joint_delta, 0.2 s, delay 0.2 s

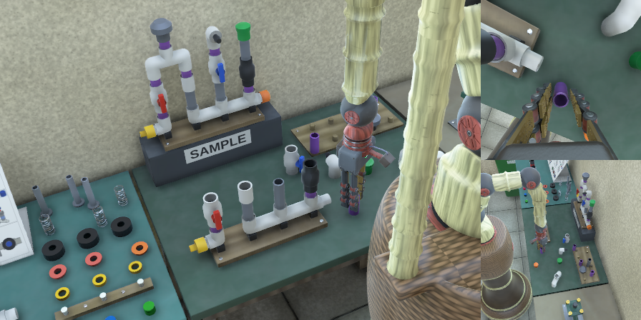R joints -3 29 48 103 -34 0 6, 407 22 54, -1 0 -100, 52 -85 0, 33. Torso joints 411. Base. Camera -493 565 1087, 73 -21 -65, -34 -94 -9

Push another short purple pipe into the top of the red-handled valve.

R499501499500500500500467 B500500500
